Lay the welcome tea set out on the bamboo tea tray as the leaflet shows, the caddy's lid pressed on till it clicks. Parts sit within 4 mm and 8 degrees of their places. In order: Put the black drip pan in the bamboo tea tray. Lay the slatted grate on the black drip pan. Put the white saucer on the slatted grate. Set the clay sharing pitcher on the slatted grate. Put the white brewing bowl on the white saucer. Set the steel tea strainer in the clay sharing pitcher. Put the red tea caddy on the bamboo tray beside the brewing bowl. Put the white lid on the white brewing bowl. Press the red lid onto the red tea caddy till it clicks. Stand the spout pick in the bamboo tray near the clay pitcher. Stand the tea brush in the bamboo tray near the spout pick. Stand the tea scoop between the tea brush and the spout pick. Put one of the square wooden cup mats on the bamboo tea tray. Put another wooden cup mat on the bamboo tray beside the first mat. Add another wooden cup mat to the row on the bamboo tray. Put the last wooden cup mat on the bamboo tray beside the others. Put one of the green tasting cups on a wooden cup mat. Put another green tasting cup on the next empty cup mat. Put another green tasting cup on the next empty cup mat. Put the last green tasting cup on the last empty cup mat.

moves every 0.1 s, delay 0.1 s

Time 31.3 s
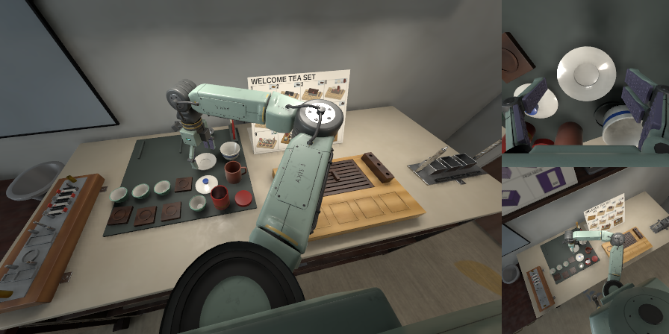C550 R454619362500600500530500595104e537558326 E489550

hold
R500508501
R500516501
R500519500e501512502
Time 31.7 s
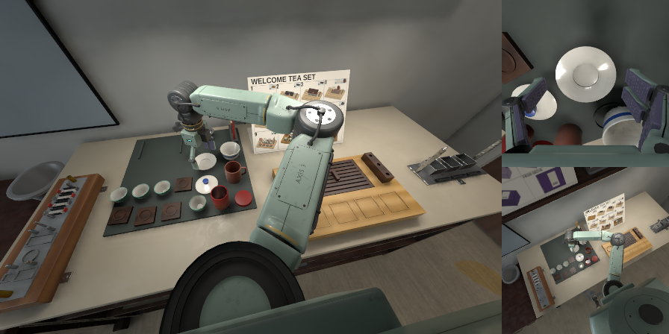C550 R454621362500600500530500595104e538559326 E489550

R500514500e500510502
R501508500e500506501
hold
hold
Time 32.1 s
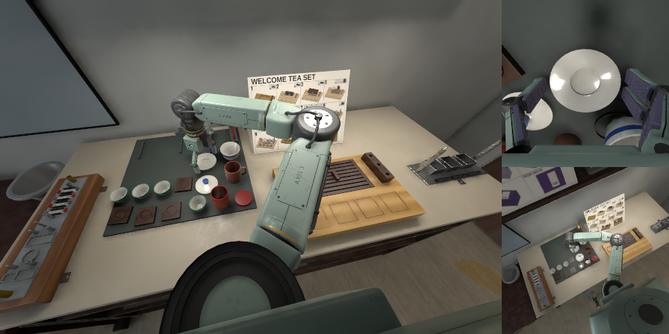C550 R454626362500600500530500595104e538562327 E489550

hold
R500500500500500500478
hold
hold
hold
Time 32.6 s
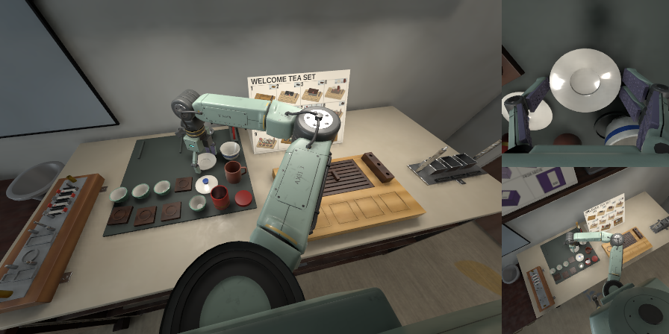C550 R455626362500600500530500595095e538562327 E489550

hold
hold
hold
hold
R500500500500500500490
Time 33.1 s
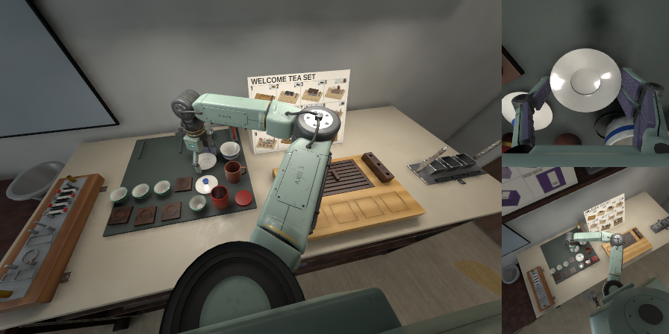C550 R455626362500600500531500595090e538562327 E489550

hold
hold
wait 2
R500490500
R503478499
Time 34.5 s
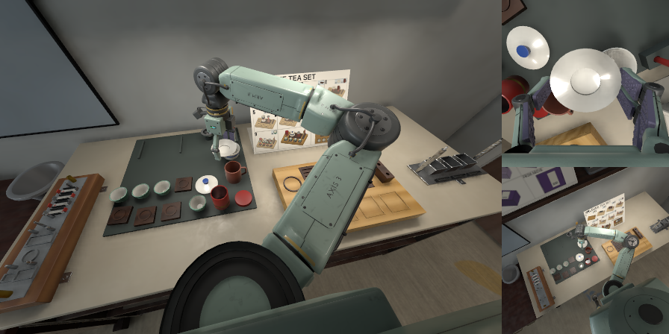C550 R480604359499600501530499595089e557553312 E489550

R558501489
R558502488
R557504487
R555506486
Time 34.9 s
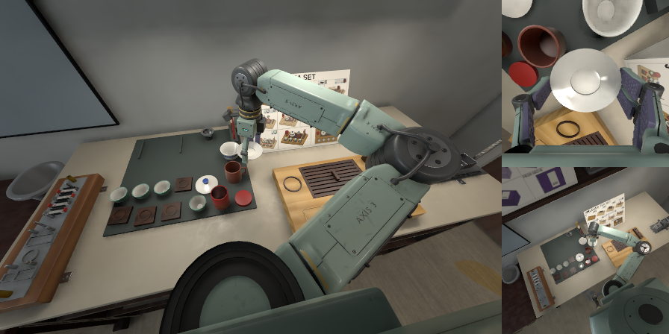C550 R503604355499600501530500595089e571555296 E489550

R557506485
R556506485
R556506484
R554506483
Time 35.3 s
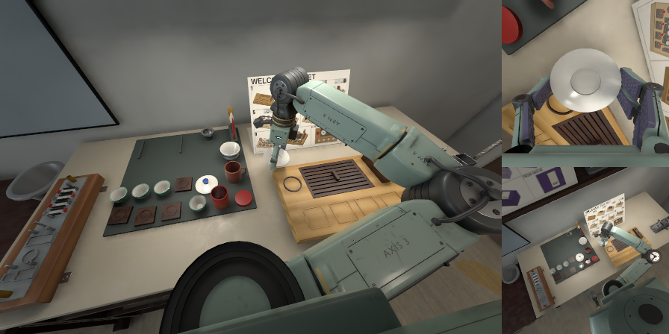C550 R527607349499600501530500595089e582560278 E489550

R555506481e511497454
R553506481e507493457
R551508482
R544511484
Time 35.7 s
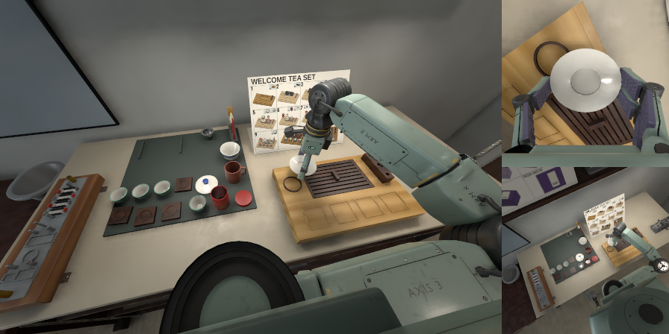C550 R549609342499600500530500595089e587560260 E489550

R531513489
R517514493
R506510497
R502504499
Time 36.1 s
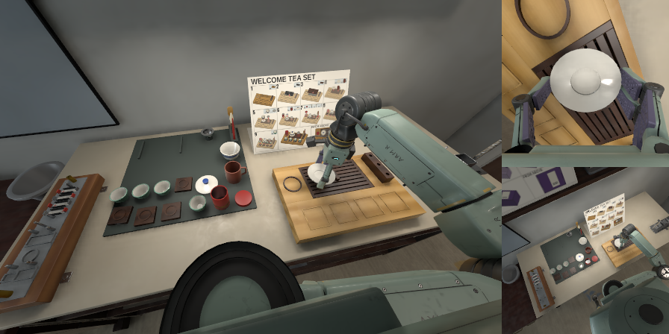C550 R563614337499600500531500595089e588564251 E489550

hold
hold
R499503501
R499507501
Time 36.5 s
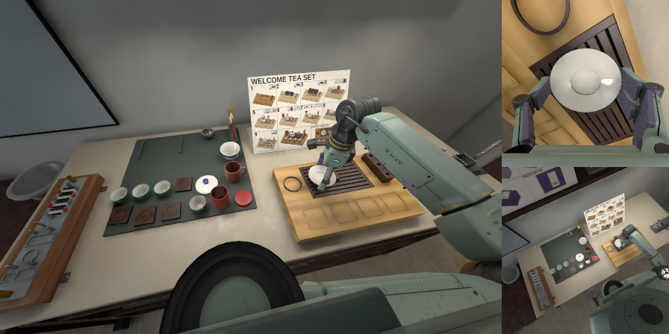C550 R563615337500600500531500595089e588565250 E489550

R500508500
R500506500
R500504500
hold
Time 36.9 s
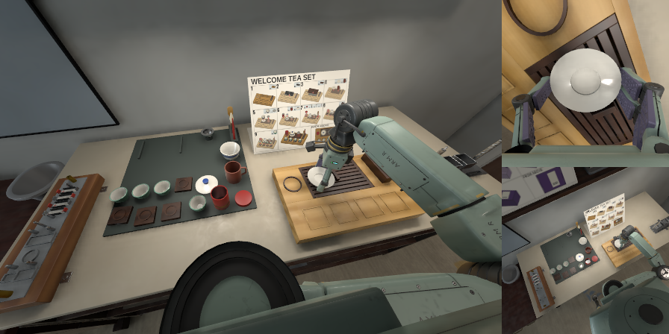C550 R563618337500600500531500595089e588566250 E489550

R500501500
hold
R500501500500500500510
R500501500500500500509
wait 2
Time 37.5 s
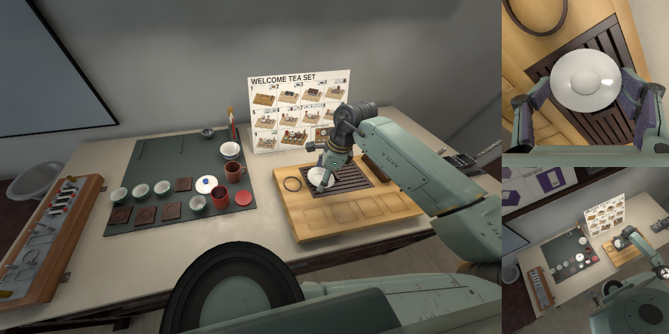C550 R563618337500600500531500595094e588566250 E489550

R500498500
R500489500
R498480500
R487477501500499500500
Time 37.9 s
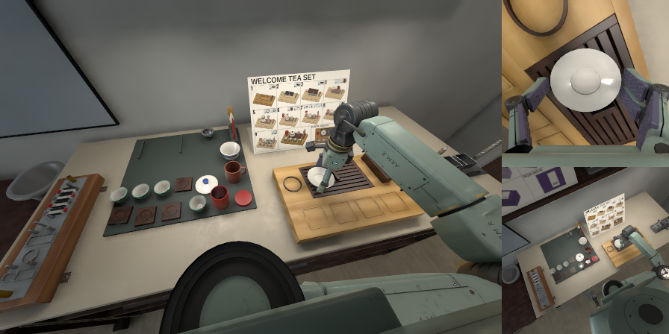C550 R563617337500600500531500595099e588565250 E489550

R473480503500498500471
R458485504499496500500
R448489504499495500500
R444492504500494500500
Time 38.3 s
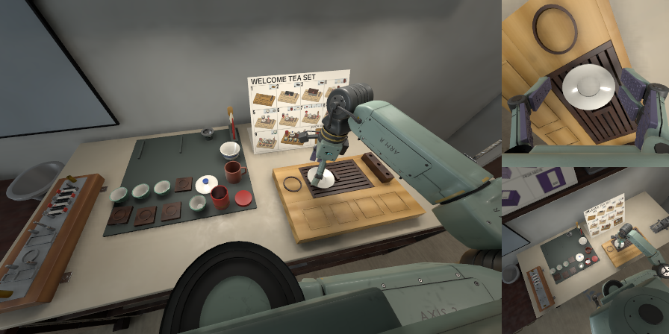C550 R553609338500600500528500596092e587560255 E489550

R443493505500493500500
R443493505500492501500
R442494506500492501500
R443494505500493501500
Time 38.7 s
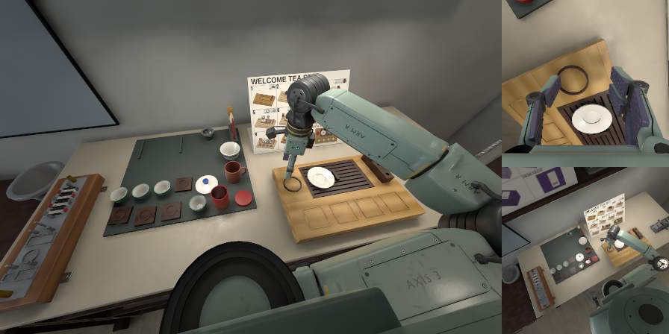C550 R530605339500600500518500598070e584556268 E489550

R444494505500493500500
R442494505500493500500
R444494505500493501500
R448497505500494501500
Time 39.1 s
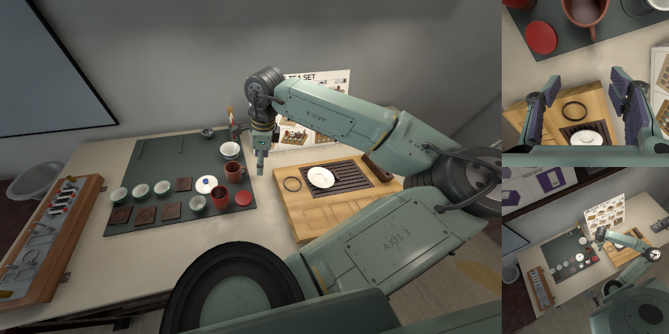C550 R506603341501600500508500600070e576551285 E489550

R453500504500496501500
R466506503500497501500
R480510502
R493508501
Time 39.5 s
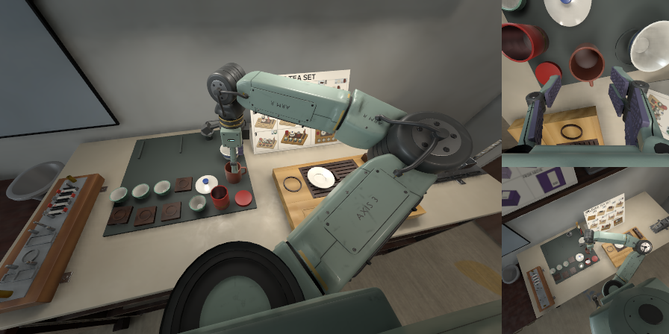C550 R488603343500600499501501600070e566548300 E489550

R498503500
hold
hold
R500508501
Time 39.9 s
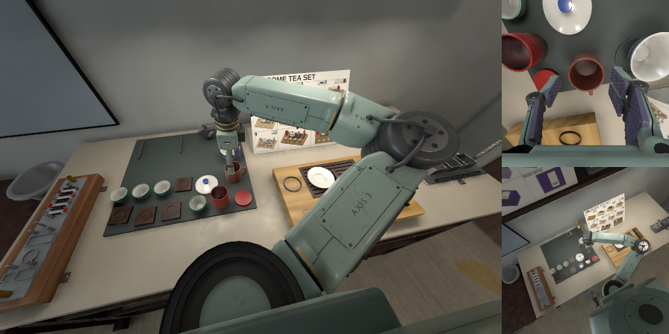C550 R485605343500600500501500600070e566549301 E489550

R499516501
R499523500
R499523500
R500520500
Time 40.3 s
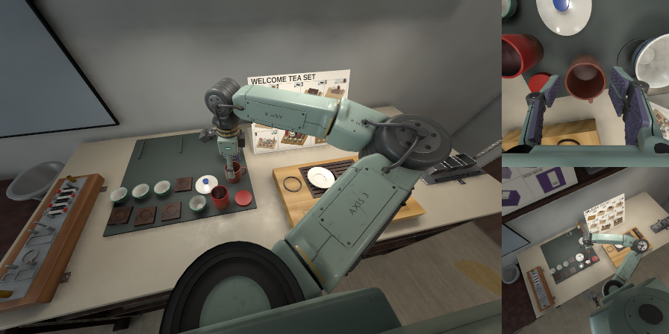C550 R485612343500600500501500600070e566551302 E489550

R500514500
R500508500
hold
hold
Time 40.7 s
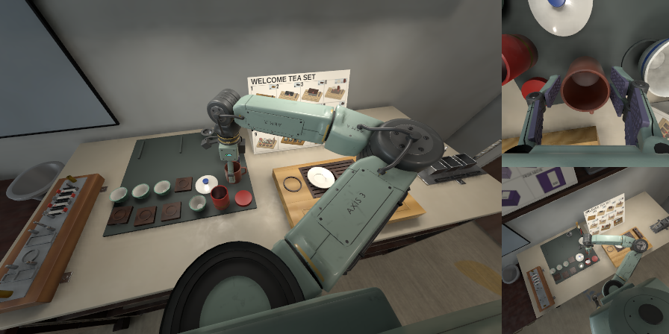C550 R485617343500600500501500600070e566554303 E489550

R500500500500500500480
hold
hold
hold
hold
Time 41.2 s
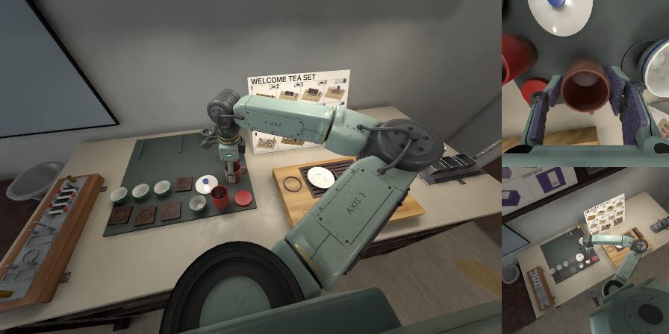C550 R485617343500600500501500600059e566554303 E489550

hold
hold
R500500500501500499493
R500500500500500499504
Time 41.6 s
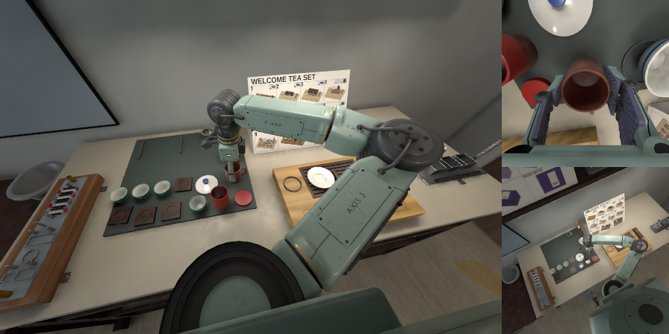C550 R485617343500600500501500600055e566554303 E489550

R500500500500500500500
hold
hold
hold
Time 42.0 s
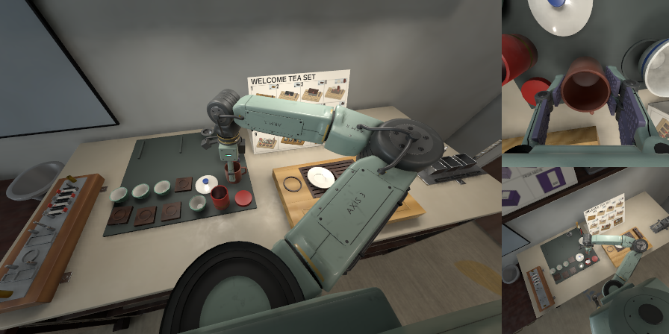C550 R485617343500600500501500600055e566554303 E489550

R502490500
R506481500
R517474500
R529472500
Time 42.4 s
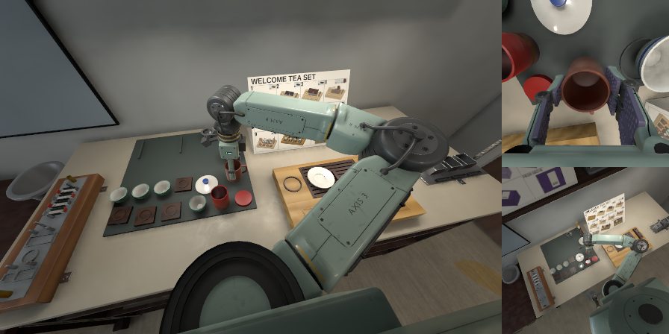C550 R486613343500600500501500600055e567552301 E489550

R541475500
R550482500
R553489499
R554493499
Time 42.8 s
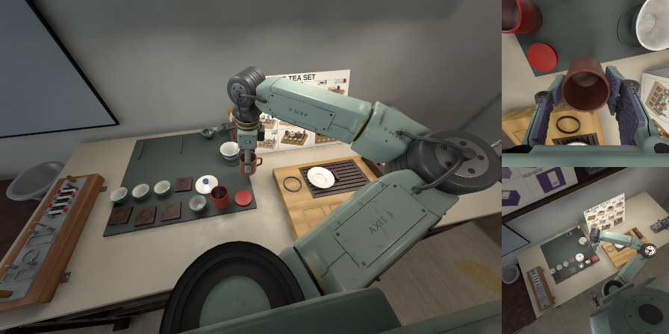C550 R502604343499600500501500600055e574551290 E489550

R555495499
R554497499
R554497500
R554497500
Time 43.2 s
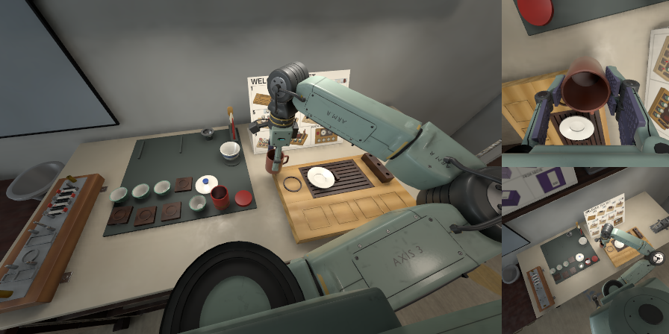C550 R524601343499600500501500600055e582554275 E489550

R554497500e505491469
R555497499e503488471
R554496499e503495476
R554497500e504504482
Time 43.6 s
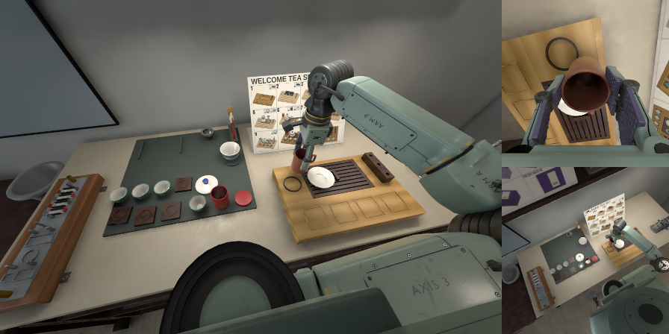C550 R546600343499600500501500600055e585553262 E489550

R554497500
R554497499
R555498499
R553501500
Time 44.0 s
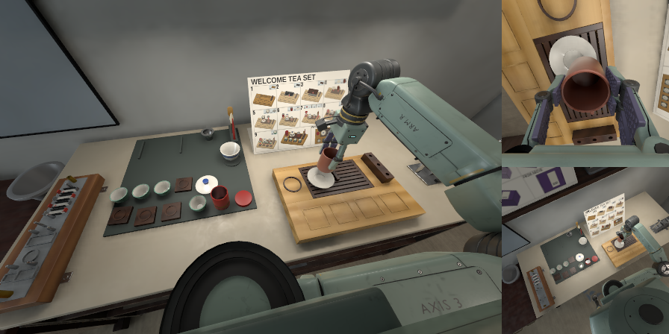C550 R569599343499600500501500600055e586555256 E489550

R548507500
R541513499
R526517500
R512516500
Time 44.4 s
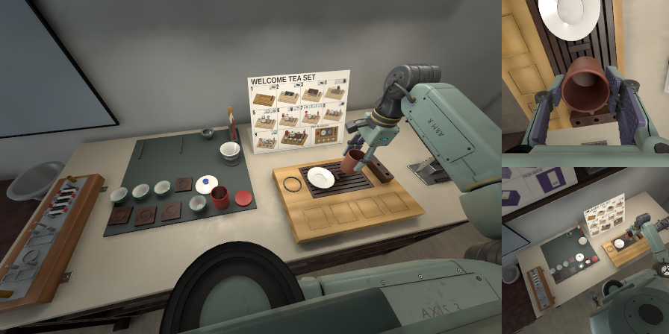C550 R589602343499600500501500600055e587558254 E489550

R503510501
hold
R499500501
R499500500
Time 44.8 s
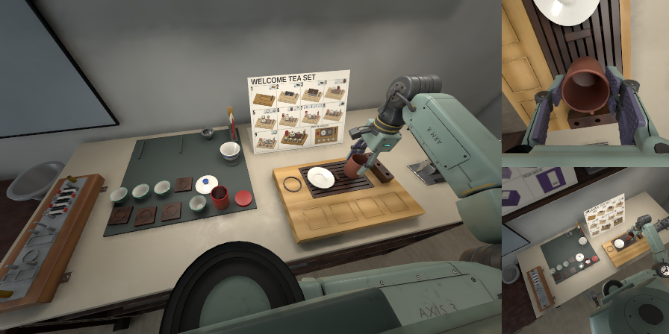C550 R592606343500600500501500600055e587561254 E489550

hold
R499503500
R499507500
R499508500
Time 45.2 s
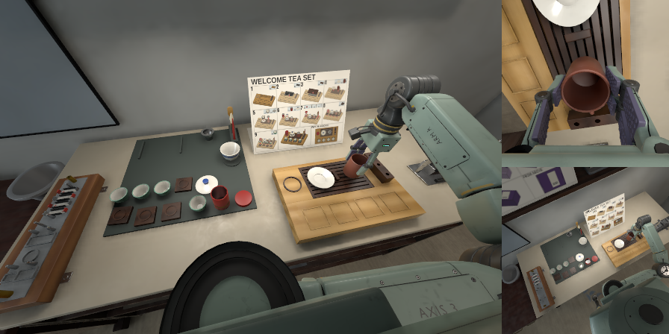C550 R592607343500600500501500600055e587561254 E489550

R499506500
R500503500
R500501500
hold
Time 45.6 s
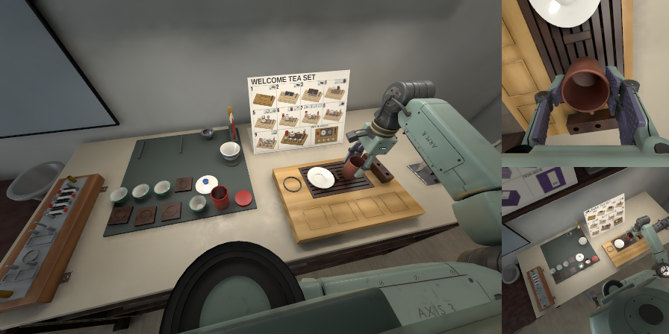C550 R592609343500600500501500600055e588562254 E489550

hold
R500501500500500500510
hold
hold
hold
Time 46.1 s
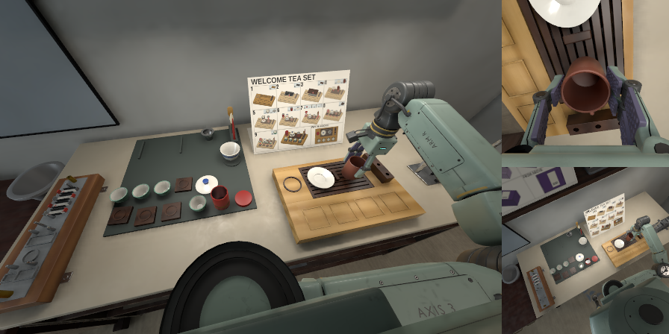C550 R591610343500600500501500600062e588562254 E489550

R500494500
R500484500
R499474500
R497469501
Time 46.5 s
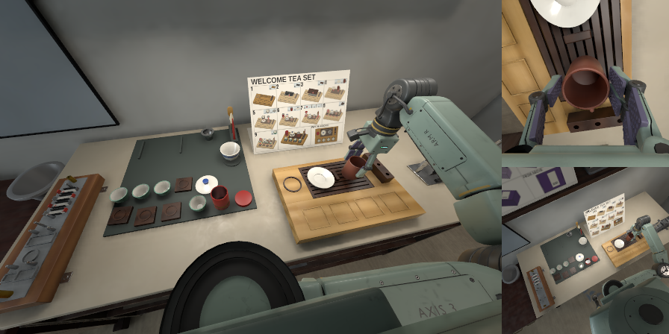C550 R591607343500600500501500600065e587561254 E489550

R487472504500499500527e494477505
R473482507500497500500
R458493511500494500500
R450501513500492500500
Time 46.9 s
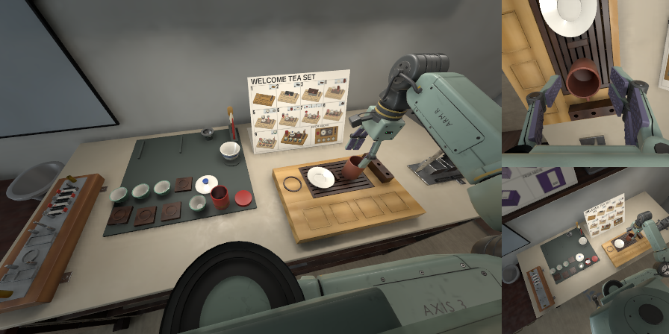C550 R586596345500600500499500600072e585553256 E489550

R445504515500490500500
R445505515500489501500
R446505514500489501500
R445505514500489501500
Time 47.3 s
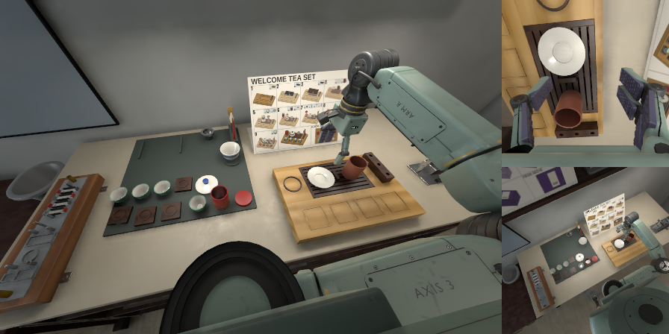C550 R565597350500600500486500599092e584552263 E489550

R444505514500488500500
R446505514500488500500
R446505515500487500500
R444505515500487501500
